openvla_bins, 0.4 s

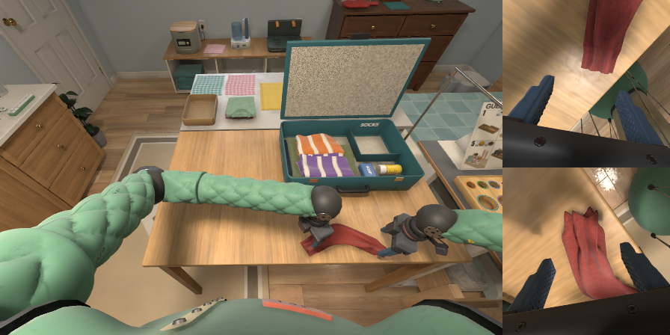R 453 253 744, -16 54 83, -43 72 -55, 78. L 191 218 727, 2 61 79, 41 72 -56, 74. Base. Head 0 52. Camera 1621, -2 -62 -79

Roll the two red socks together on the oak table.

129 128 128 129 128 128 180 127 127 127 128 128 128 171 128 128 128 128 128
